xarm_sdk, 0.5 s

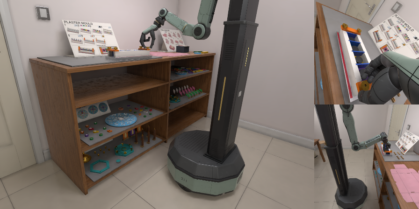R 535 103 980, 0 0 -100, 76 65 0, 30, tips 20 32 149, 31 81 150, 9 82 150, -14 49 80. Base. Camera -509 1182 1045, 61 -71 -35, -75 -66 2
arm.set_servo_cartesian([535.4, 103.1, 979.7, 179.9, 0.0, 130.3])
arm.set_gripper_position(224)
arm.move_thumb(19.6, 31.7, 148.5)
arm.move_index(30.9, 80.7, 149.8)
arm.move_middle(8.5, 81.6, 149.7)
arm.move_ring(-13.6, 48.8, 79.6)
base.move(0.0, 0.0, 0.0)

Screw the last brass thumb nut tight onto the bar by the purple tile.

arm.set_servo_cartesian([536.6, 102.6, 978.5, 180.0, 0.0, 130.1])
arm.set_gripper_position(225)
arm.move_thumb(20.0, 31.6, 148.7)
arm.move_index(30.8, 80.7, 149.6)
arm.move_middle(8.4, 80.7, 149.6)
arm.move_ring(-13.6, 48.6, 79.4)
